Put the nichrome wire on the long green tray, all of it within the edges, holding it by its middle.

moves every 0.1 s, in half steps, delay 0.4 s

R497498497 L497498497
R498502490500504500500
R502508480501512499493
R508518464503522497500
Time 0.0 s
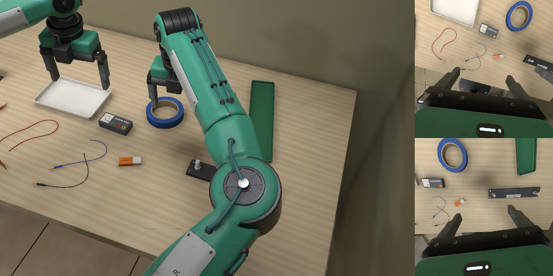C549 R485663420500600500598500479110e513622331 L430650426500600500598500478110e353609374

R511526451503532497488
R514530445503536497500
R513532442503538497487
R513534442503538497500e536508460
R512534444503536497488
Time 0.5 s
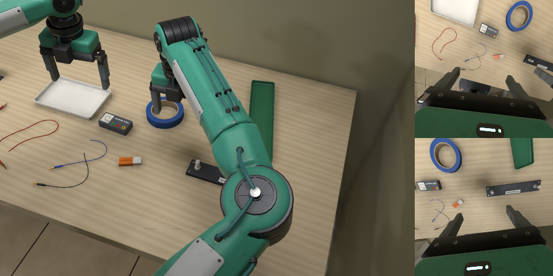C549 R486666415501600501595499467093e517623328 L430650426500600500598500478110e353609374

R512534444504536496500
R511536445502536494487
R511538445501538496500
R512538447503538497488
R512538447503538497500
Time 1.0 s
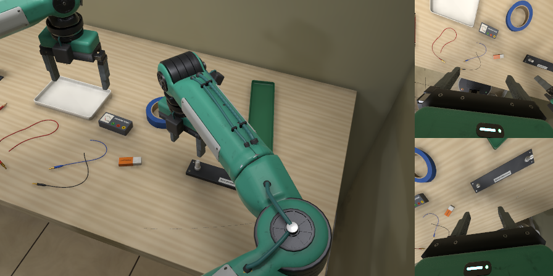C549 R490675400505600503578498437066e528625316 L430650426500600500598500478110e353609374

R512540447503536497491e519514469
R510542450503536497500e518514471
R511544451503538497500e515516474
R511548454503538497500e514518475
R509548457503536497500
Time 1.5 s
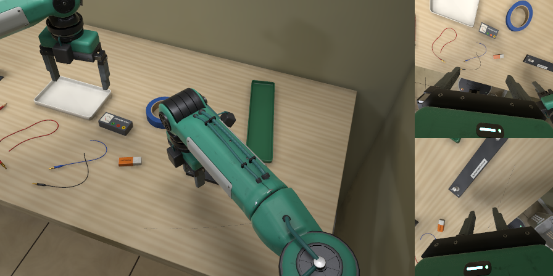C549 R494686386510599503552498414032e536629305 L430650426500600500598500478110e353609374

R506548463501534496500
R504546471501528496500
R503542481503518497500
R501538487
R499524492500502500500
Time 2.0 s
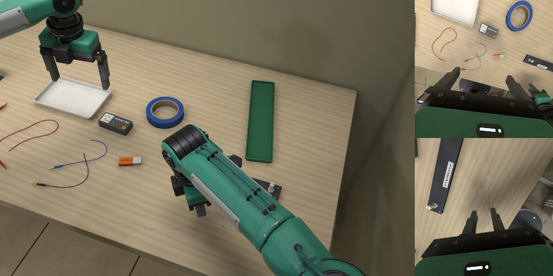C549 R498699375514599502520499402032e541633297 L430650426500600500598500478110e353609374

R498510496
hold
hold
hold
hold
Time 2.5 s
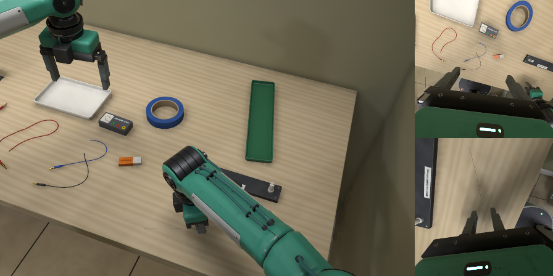C549 R499709371516599501509500400032e542638295 L430650426500600500598500478110e353609374

R496496499
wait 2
R499496499
hold
R499496499500500500477
R499500499
R499506499500502500500
R500510500
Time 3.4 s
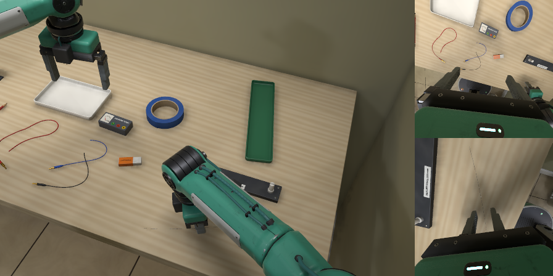C549 R498708371516599501509500400032e542638295 L430650426500600500598500478110e353609374

R500510500500502500500
R500510500
R499510499
R499508499
R497508497e498498506
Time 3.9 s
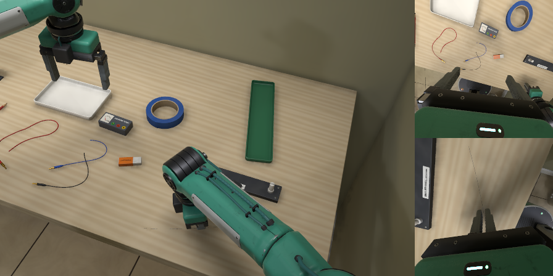C549 R499710371515599501508500400008e542638295 L430650426500600500598500478110e353609374

R499508499
R497508500
R499510499
R499510499
R499498499
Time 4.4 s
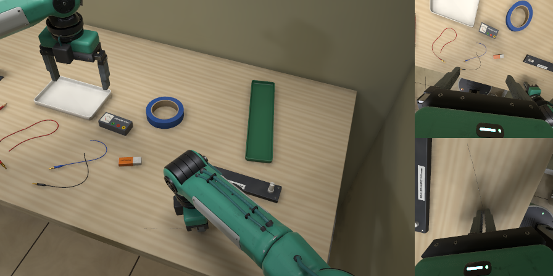C549 R499713371515599501507500400008e542639296 L430650426500600500598500478110e353609374

hold
hold
hold
hold
hold
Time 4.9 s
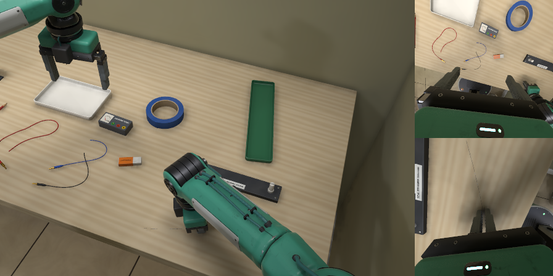C549 R499714372515599501507500400008e542639296 L430650426500600500598500478110e353609374

R499500499
R499502499501500499492
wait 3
R499498499
R499484499
R499462499
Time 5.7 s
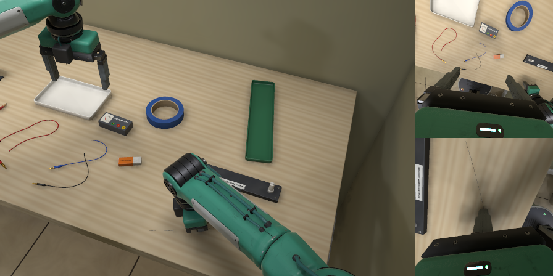C549 R499714372516599502507500400000e542639296 L430650426500600500598500478110e353609374

R499430499
R497414497
R496438499
hold
R499496499
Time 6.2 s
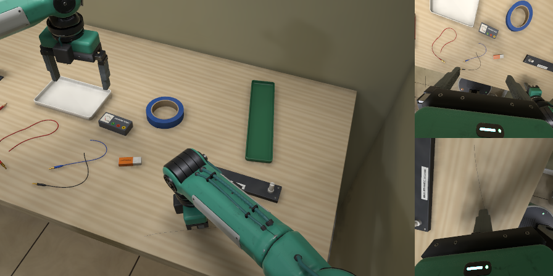C549 R499709372516599501508500400000e542638296 L430650426500600500598500478110e353609374

hold
R499502499500500503532
R496518499499500510500e501506499
R496538496498498517500e505514491
R494544495498498520500
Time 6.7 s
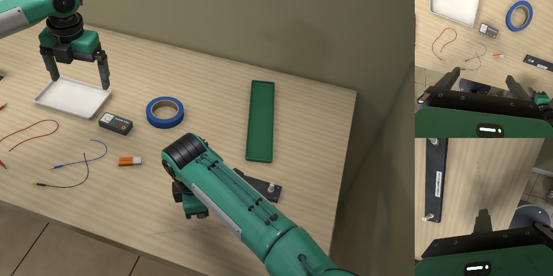C549 R499699372516599501507500400000e542635294 L430650426500600500598500478110e353609374

R494540495498498520500
R496522496
hold
hold
R499498499500500500500
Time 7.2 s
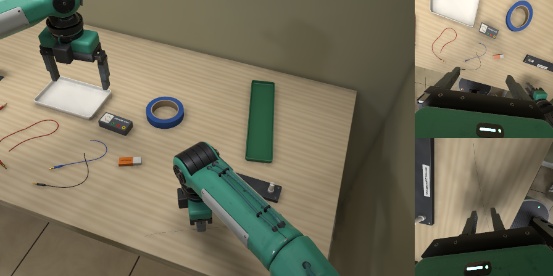C549 R498707371503600500509500400032e543638292 L430650426500600500598500478110e353609374

R499498499500500500477
R496502499
R493506499500498500500
R491508498
R491508498500498500500
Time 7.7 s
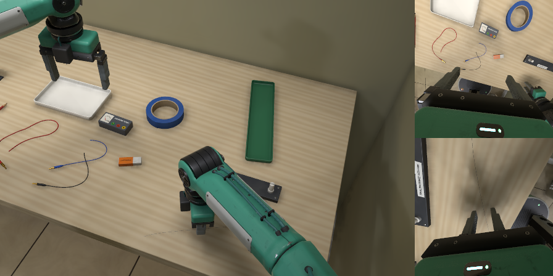C549 R498709371500600500509500400032e544640291 L430650426500600500598500478110e353609374

R493508499
R496508499500498500500
R497508497
R497510497
R499510499
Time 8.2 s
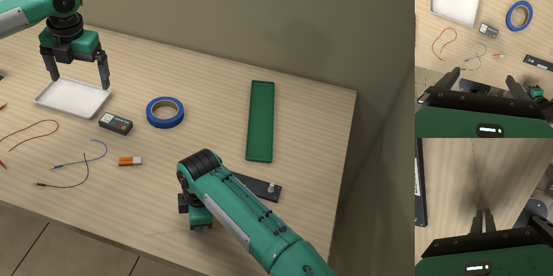C549 R497712371500600500510500401008e544640292 L430650426500600500598500478110e353609374

R499510499
R499508499
R499498499
hold
hold
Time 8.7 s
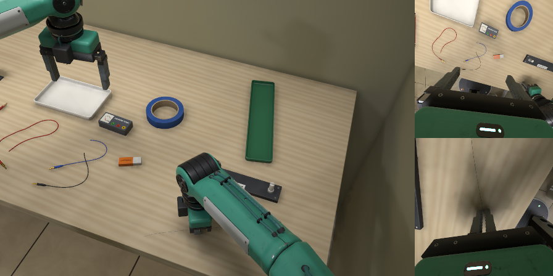C549 R496715371500600499511500401008e544642292 L430650426500600500598500478110e353609374

hold
hold
hold
R499500499
R499502499500500500492
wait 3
R499498499
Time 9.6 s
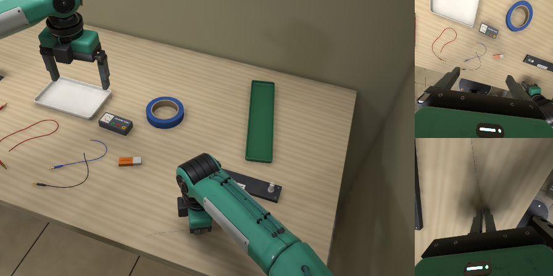C549 R496715371500600500511500401008e544642292 L430650426500600500598500478110e353609374

R499484499
R499462499
R497430497
R497414497
R497436500
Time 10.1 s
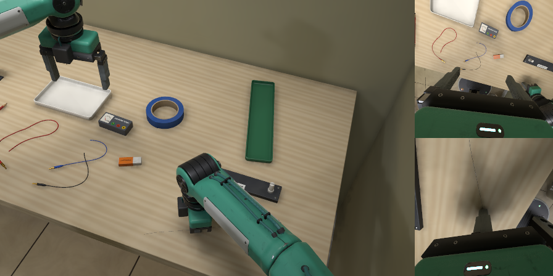C549 R497715371500600499511499401000e544642292 L430650426500600500598500478110e353609374

R497476500500500500500
hold
R499500499
hold
hold
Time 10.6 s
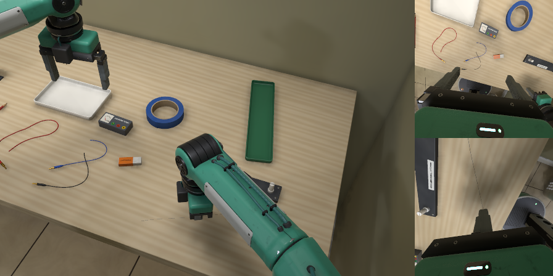C549 R496699371500600500511500401000e544638290 L430649426500600500598500478110e353609374

R507494514500496497500
R518490531500490494500e488486529
R527486548499480489500
R533482559498472485500
R535480563497468482500
R535482563497468482500
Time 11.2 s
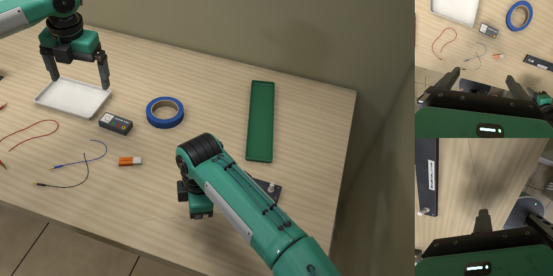C549 R497699372500600500512500401000e544638291 L430650426500600500598500478110e353609374

R537482564497468482500
R537484564497468482500e469486553
R537484564500466482500e470486549
R537484567500466482500e469490547
R537486567499468480500e466494550
